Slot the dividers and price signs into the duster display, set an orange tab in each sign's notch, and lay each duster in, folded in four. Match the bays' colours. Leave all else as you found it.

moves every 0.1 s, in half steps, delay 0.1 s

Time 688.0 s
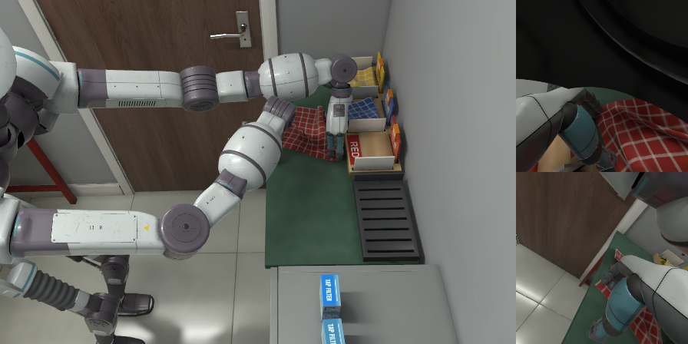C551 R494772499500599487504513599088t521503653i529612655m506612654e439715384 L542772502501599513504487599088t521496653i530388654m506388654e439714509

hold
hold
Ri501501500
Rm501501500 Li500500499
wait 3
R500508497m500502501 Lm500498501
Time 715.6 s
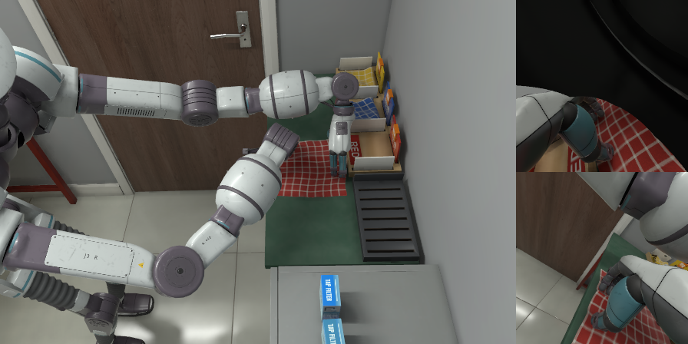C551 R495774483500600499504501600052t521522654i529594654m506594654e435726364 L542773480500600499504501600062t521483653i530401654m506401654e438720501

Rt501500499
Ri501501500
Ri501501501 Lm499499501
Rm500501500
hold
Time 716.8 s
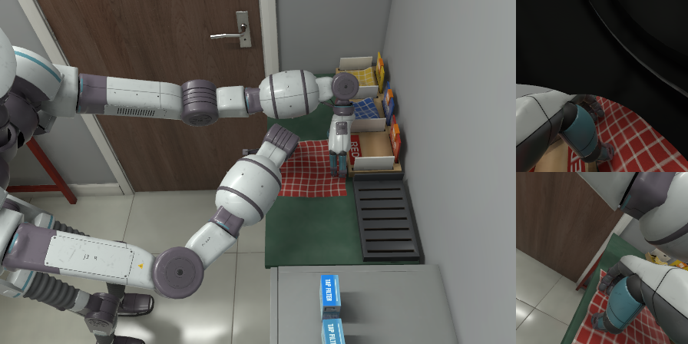C551 R495774483500600499504501600052t521522653i530594655m506594654e434726364 L542773480500600499504501600062t521483653i530401654m506401654e439720501

hold
Rt500500501
hold
hold
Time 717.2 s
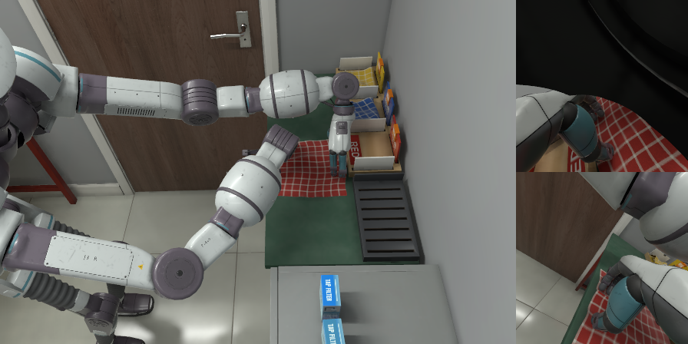C551 R495774483500600500505500600051t521522653i530594655m506594654e434727364 L542773480500600499504501600062t521483653i530401654m506401655e439720501

Rt500503500i500497500m500497500 Lt500497500i500503500m500503500
Rt500506500i500493500m500493500 Lt500493500i500507500m500507500
Rt500510500i500489500m500490500 Lt500490500i500510500m500510500
Rt500512500i500487500m500489500 Lt500488500i500511500m500508500
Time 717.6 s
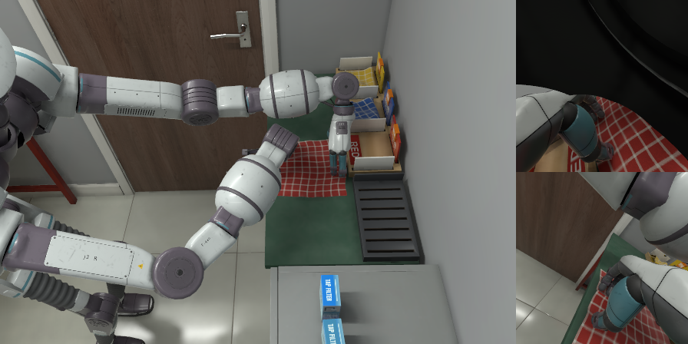C551 R494774483500600500505500600046t521524654i530592655m506589654e434726364 L542773480500600499504501600057t521482653i529406654m506403655e439720501

Rt501506499i500496499m500499500 L502508501t500501500i500511500m500498500
Rt502517497i499492498m500496499 Lt501496499i500501500m500502499
Rt503527493i499487496m500493498 Lt501486498i500505499m500506499
Rt503528493i499486497m500491498 Lt502476495i500509497m500510498
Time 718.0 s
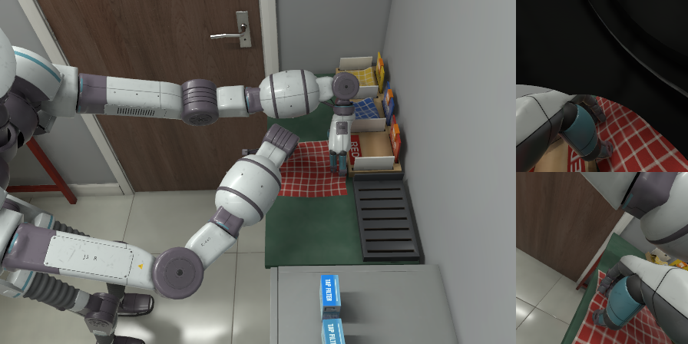C551 R494774482500600499505501600030t521532653i530581654m506582654e434726364 L542773480500600499504501600047t521479653i529415654m506407654e439720501

Ri500490497 Lt502474495i500512497m500509498
Rt500506498i500495499m500496499 Lt502479495i500510497m500508498
R501504498t500500501i500498500m500498500 Lt501489497i500507498m500507499
Rt499497502i500500501m500499501 L500504500t500494499i500506499m500507500
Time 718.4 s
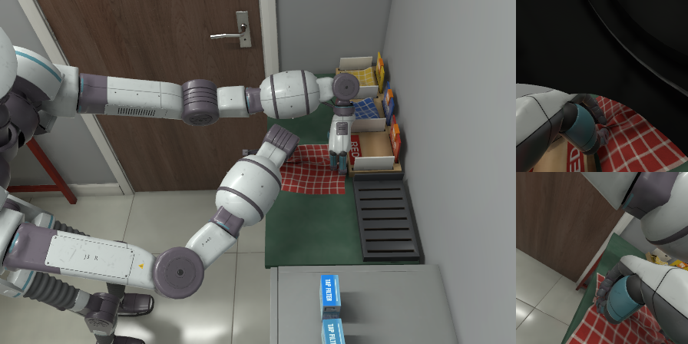C551 R495775483500600500504500600002t523552648i529573652m506575652e434727364 L542774480500600499504501600009t523453648i529427651m506418652e439720500

R501506498t499494502i500501501 Lt500495500i500505500m500505500
R501506498t499494502 Li500505500m500505500
Rt499495502i500502501m500500501 L500504503t500497500i500504500m500505500
Rt499495502i500503501m500501501 Lt499500501i500502501
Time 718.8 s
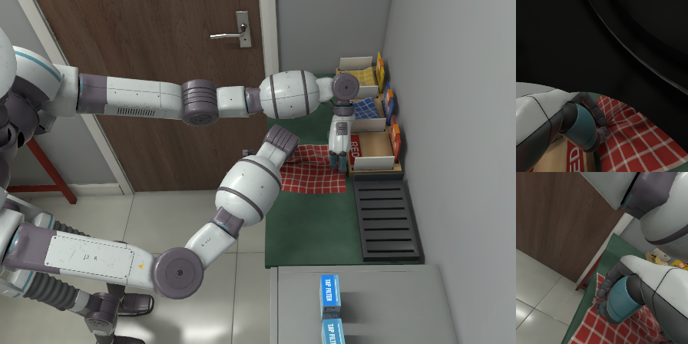C551 R495774483500600500504500600006t522547651i529573653m506574653e434727364 L542774479500600499504501600003t523450649i530431652m506424652e439720500

Lt499503502i500500501m500502501
Rt500495502 Lt499504502
Lt499504502
Li500500501
Ri500502501
Rt500501500i500498500m500499500 Lt500496499i500504500m500503500
R501506498t501512496i500490498m500495499 L502506501t502484494i500511496m501507498
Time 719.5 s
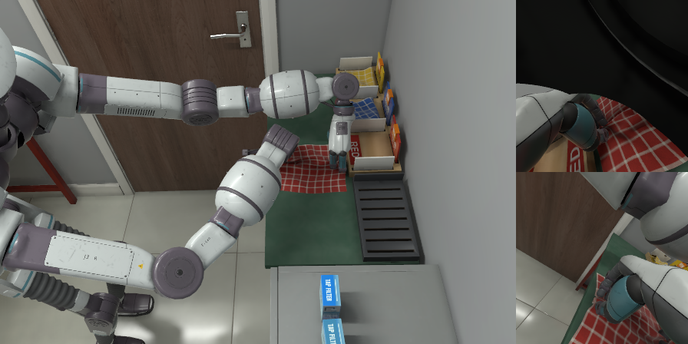C551 R494774483500600500504500600008t522546652i529574653m506574654e434727364 L542774480500600499504501600004t522454652i529432653m506426653e439720501

R501504498t503524490i500483494m500491497 L502504501t503473488i500518492m501511496
Rt503526489i500481493m501490496 Lt503474488i499519491m501510496
Rt503523490i500482493m501492497 Li499519492
R500502500t503522490m501493497 Lt504475489
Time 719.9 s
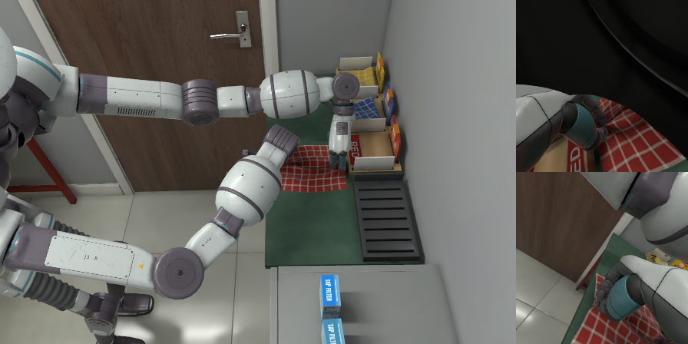C551 R495774483500600500505500600000t522553650i530570653m506569652e434727364 L542774479500600498504502600000t522450650i530433653m506433652e439720500

Rt503523490i499482493m500492497 L502502501t505475489
Lt504474489i498519492m500507498
Ri498481492m500492497 Li497519491m500507497
R500502500t503524489m500491497 Lt504473488m500508497
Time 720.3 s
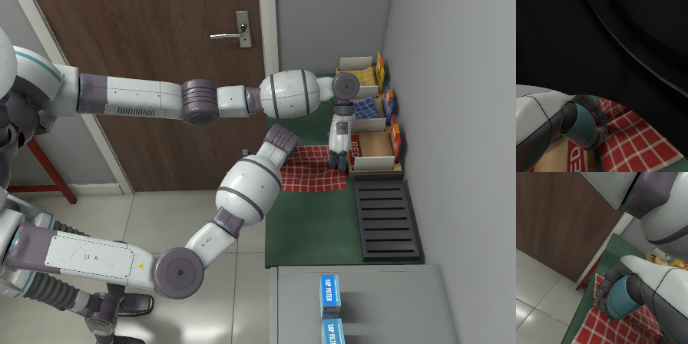C551 R495774483500600500504500600000t522554650i531569653m506568653e434727364 L543774480500600499504501600000t522450650i533434653m507433652e439720501

Ri498480492 L500502500i495519491
Rm501491496 L500502500
Rt504525489
R503502500t504526488i500479491m501491496 Lt505473488i498520491
